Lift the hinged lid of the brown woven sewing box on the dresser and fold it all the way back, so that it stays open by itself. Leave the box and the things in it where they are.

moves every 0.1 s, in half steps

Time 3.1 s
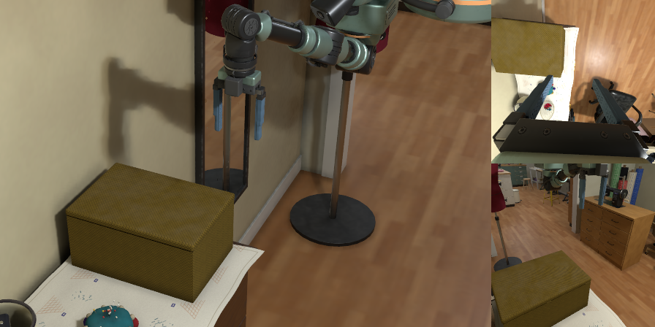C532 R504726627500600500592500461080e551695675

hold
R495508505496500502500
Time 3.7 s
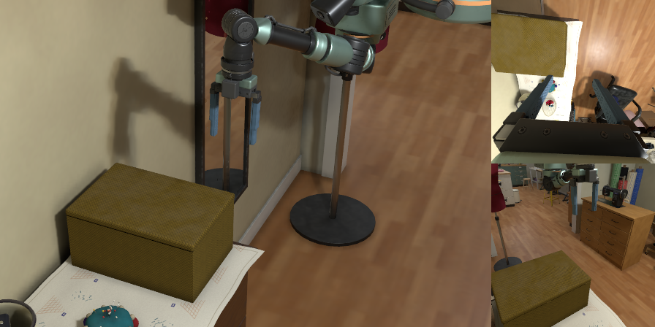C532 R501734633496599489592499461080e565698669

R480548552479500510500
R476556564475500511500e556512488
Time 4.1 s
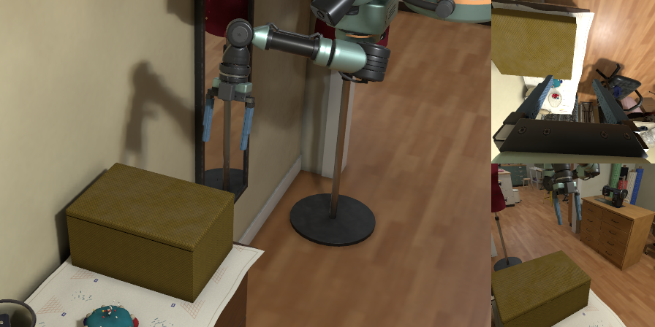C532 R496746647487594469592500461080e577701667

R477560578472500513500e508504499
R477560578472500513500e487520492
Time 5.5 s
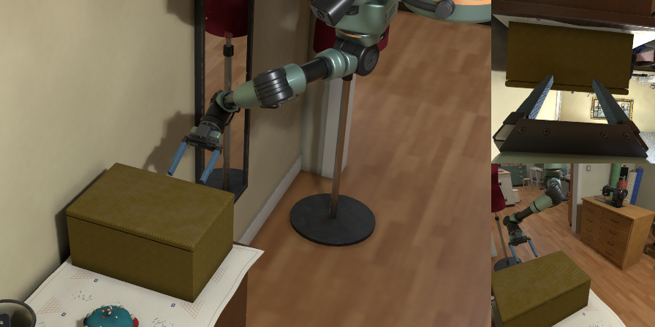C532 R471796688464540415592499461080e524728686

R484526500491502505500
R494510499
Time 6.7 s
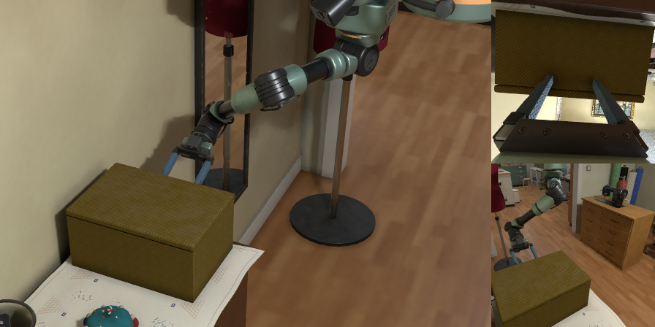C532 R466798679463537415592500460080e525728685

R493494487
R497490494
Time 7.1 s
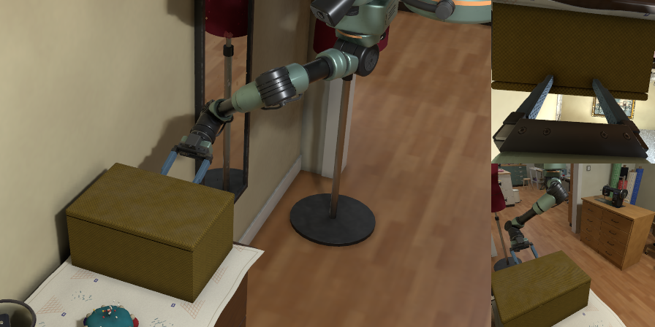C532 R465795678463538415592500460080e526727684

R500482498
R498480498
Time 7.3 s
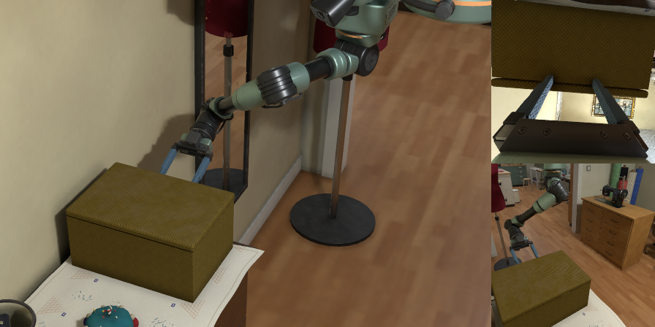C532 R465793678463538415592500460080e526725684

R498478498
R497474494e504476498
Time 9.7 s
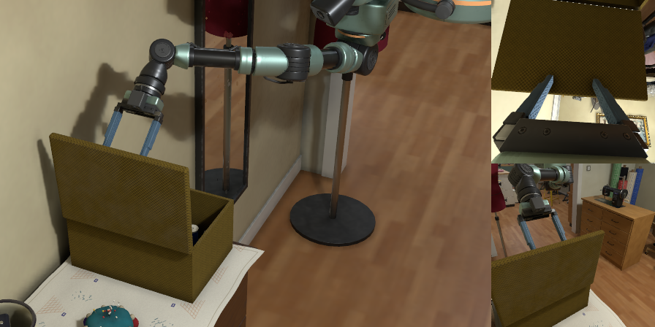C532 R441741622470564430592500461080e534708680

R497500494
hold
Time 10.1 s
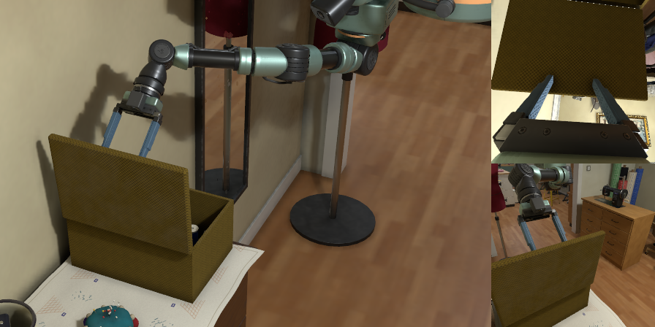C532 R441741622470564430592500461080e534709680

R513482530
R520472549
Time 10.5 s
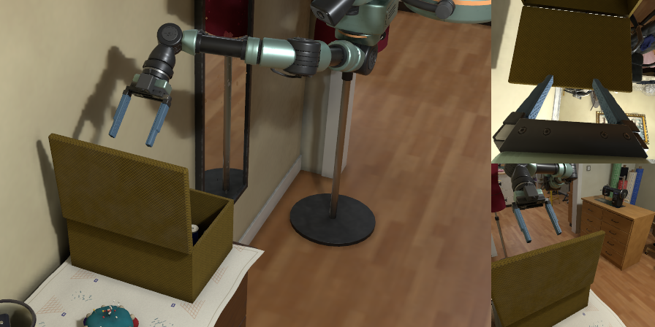C532 R445735632469564429592500460080e540704678

R530458570e521486492
R525464561e511500493
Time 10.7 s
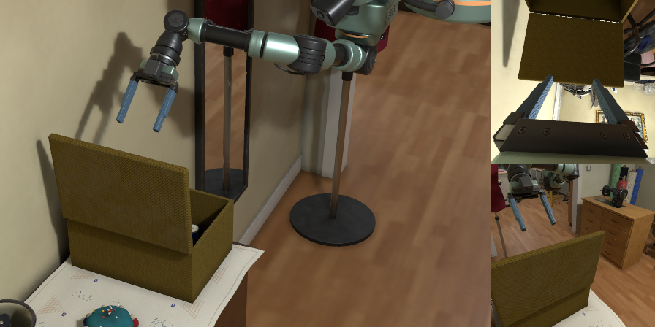C532 R449729641469564429592500460080e542702677

R521472545
R511484525
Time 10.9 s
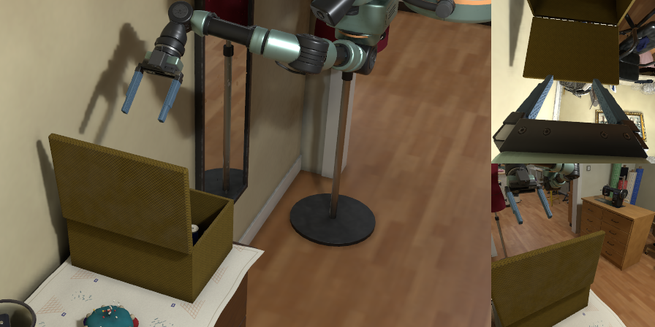C532 R451727645469564429592500460080e543701677

hold
R500500500
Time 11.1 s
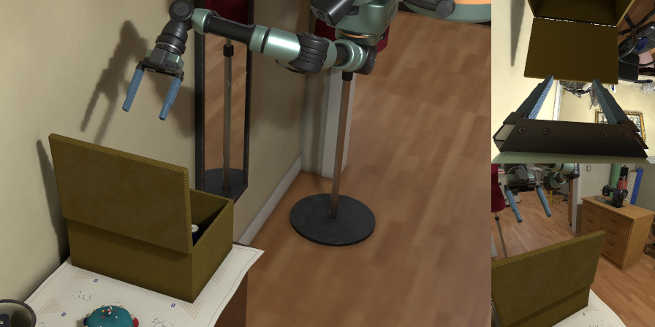C532 R451726646470564429592500461080e543701677

hold
hold
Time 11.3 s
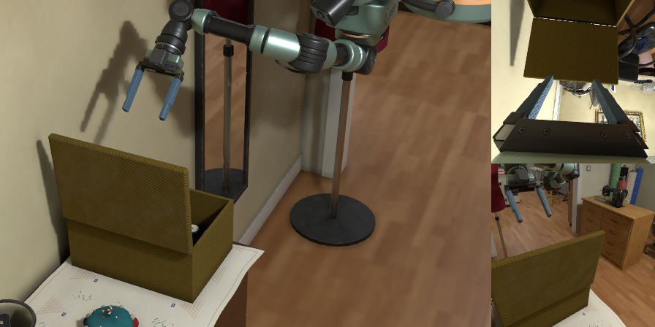C532 R451726646470564429592500461080e543701677

hold
hold
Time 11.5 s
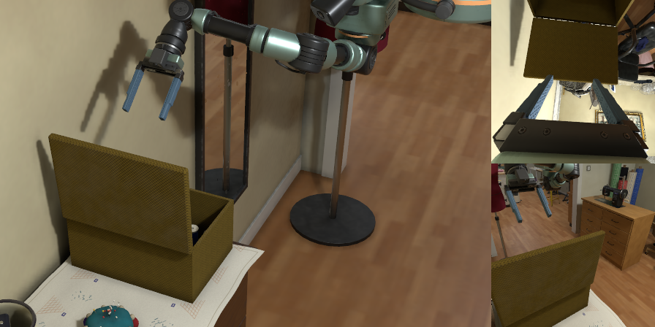C532 R451726646470564429592500461080e543701677

hold
hold
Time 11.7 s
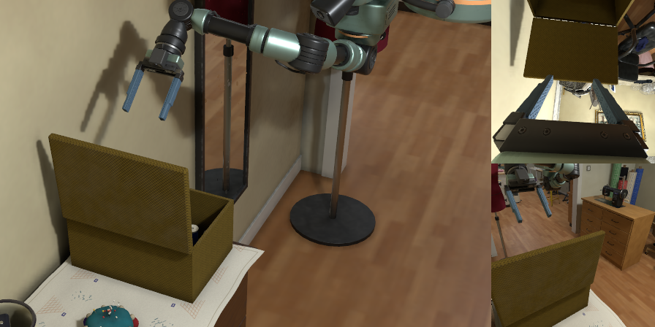C532 R451726646470564429592500461080e543701677

hold
hold
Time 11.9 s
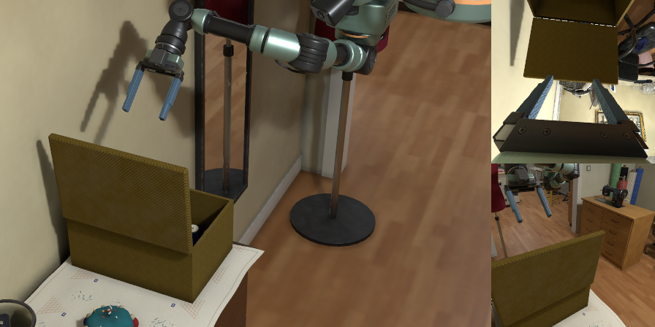C532 R451726646470564429592500461080e543701677

done
